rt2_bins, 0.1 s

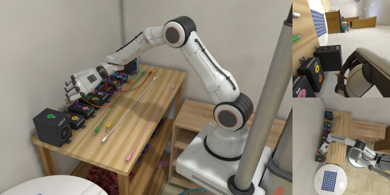R 761 231 972, 64 46 -62, -38 89 26, 0, tips 25 54 154, 26 79 156, 9 64 89, -14 61 79, -31 60 72. Base. Camera -112 773 1620, 50 -67 -55, -80 -60 1

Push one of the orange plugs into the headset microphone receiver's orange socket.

0 133 132 127 126 111 136 255 128 128 128 128 128 128 128 128 128 128 128 128 128 128 128 128 128 128
